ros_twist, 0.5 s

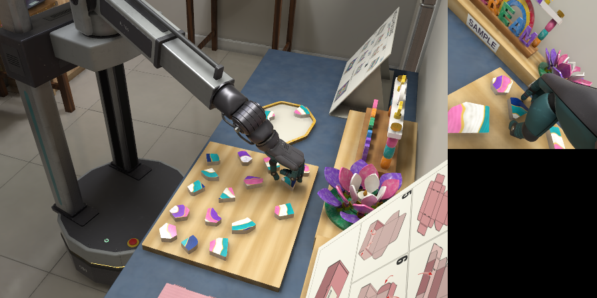R 792 -76 843, 3 2 -100, 92 38 3, 27, tips 15 15 122, 15 80 123, 6 36 87, -9 31 78, -18 32 70. Base. Camera 1160 -957 1682, -44 65 -62, 83 56 0

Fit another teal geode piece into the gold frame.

twist: {linear: {x: -0.001, y: 0.000, z: -0.005}, angular: {x: 0.00, y: 0.00, z: 0.00}}
gripper: {position: 0.020}
thumb: {thumb_x: 0.000, thumb_y: 0.011, thumb_z: 0.000}
index: {index_x: 0.000, index_y: -0.015, index_z: 0.000}
middle: {middle_x: 0.000, middle_y: 0.000, middle_z: 0.000}
ring: {ring_x: 0.000, ring_y: 0.000, ring_z: 0.000}
little: {little_x: 0.000, little_y: 0.000, little_z: 0.000}
cmd_vel: {linear: {x: 0.000, y: 0.000}, angular: {z: 0.000}}
